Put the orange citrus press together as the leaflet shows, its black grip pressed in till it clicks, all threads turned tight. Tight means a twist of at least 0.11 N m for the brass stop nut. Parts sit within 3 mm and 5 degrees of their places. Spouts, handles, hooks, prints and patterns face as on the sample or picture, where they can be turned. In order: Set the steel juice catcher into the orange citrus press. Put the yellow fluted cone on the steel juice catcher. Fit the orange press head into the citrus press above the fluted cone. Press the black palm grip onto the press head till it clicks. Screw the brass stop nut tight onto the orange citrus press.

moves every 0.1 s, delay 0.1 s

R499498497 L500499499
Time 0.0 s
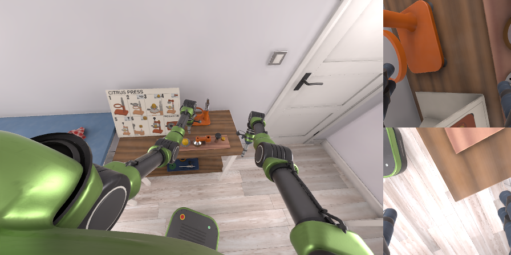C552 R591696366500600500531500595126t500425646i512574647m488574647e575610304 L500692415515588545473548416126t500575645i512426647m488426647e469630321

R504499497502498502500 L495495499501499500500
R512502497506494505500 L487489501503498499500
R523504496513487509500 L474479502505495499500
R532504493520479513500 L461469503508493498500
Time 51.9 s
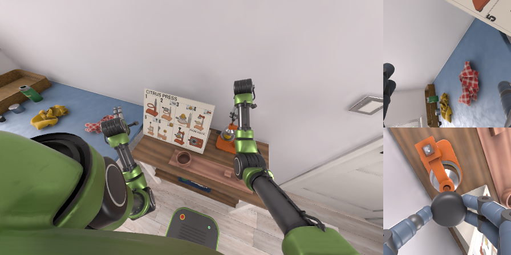C552 R567640389497600498435496424035t500475644i512526646m488527646e556621299 L397639379462534586514594469126t500575645i512426647m488426647e445654272

R501507498
R501507498
R501507498
R501507498
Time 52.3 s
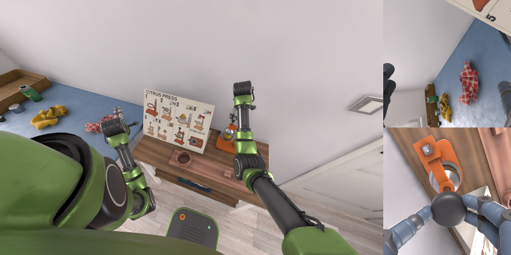C552 R567642389497600498435496424035t500475644i512526646m488527646e556622298 L397639379462534586514594469126t500575645i512426647m488426647e445654272

R500506498
R500505498
R500503498
R501502498
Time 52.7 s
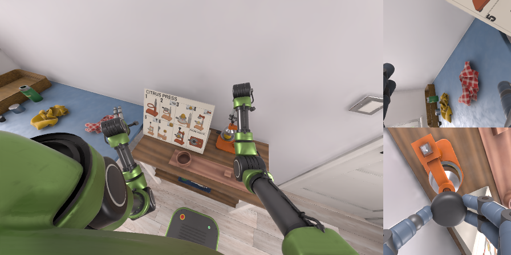C552 R567645389497600498435496424035t500475644i512526646m488527646e556623297 L397639379462534586514594469126t500575645i512426647m488426647e445654272

R501502497
Rt500528489m500473490
R501504497
R500506497
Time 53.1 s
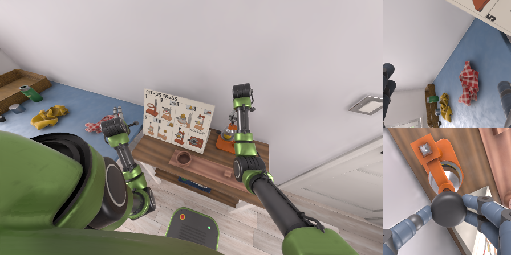C552 R567645389497600498435497424035t500475644i512526646m488526646e556623297 L397639379462534586514594469126t500575645i512426647m488426647e445654272

R500508497
R500510497
R501512497
R501514497
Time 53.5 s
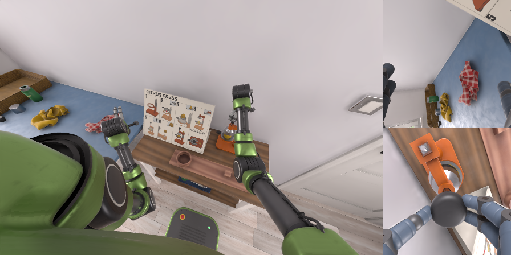C552 R567645389498600499435497424035t500475644i512526646m488526646e556624298 L397639379462534586514594469126t500575645i512426647m488426647e445654273

R501516497t500530487i500475492m500475492
R501518497
R501520497
R502500500500500500500
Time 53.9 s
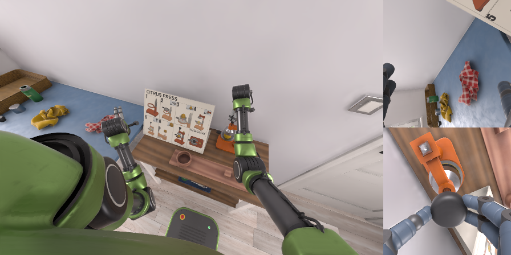C552 R567646390498600499435498424035t500475644i512526646m488527646e557624298 L398639379462534586514594469126t500575645i512426647m488426647e446654273

hold
hold
hold
R501501498
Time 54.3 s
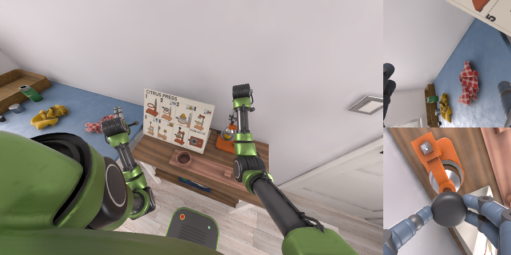C552 R567645390497600499435497424035t500475644i512527646m488527646e556623297 L397639379462534586514594469126t500575645i512426647m488426647e445654273

hold
hold
R501501498
R500499497
hold
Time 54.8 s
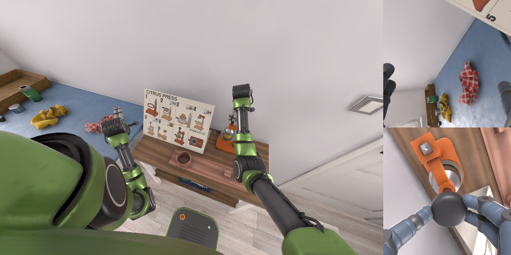C552 R567645389497600499435498424035t500475644i512526646m488527646e556624297 L397639379462534586514594469126t500575645i512426647m488426647e445654272

hold
hold
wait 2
Rt500520493i500483495m500483495
Rt500505499i500496499m500496499
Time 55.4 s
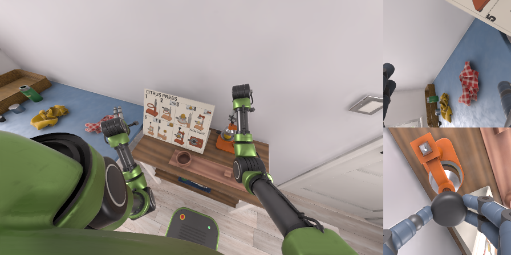C552 R567645389498600499435498424036t500474644i512527646m488528647e556624297 L397639379462534586514594469126t500575645i512426647m488426647e445654272

Rt500499500i500501500m500501500
Rt500498500i500502500m500502500
Rt500497500i500503500m500503500
Rt500495500i500505500m500505500
Rt500490501i500509500m500509500
Rt500492501i500507500m500506500
Ri500504500
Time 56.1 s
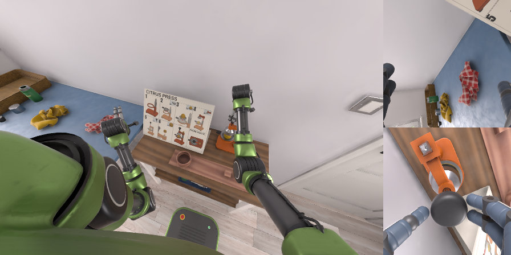C552 R567645389498600499435498424051t500466644i512534646m488535647e556624297 L397639379462534586514594469126t500575645i512426647m488426647e445654272

hold
R501497498
R502489497
R504482491
R509476478
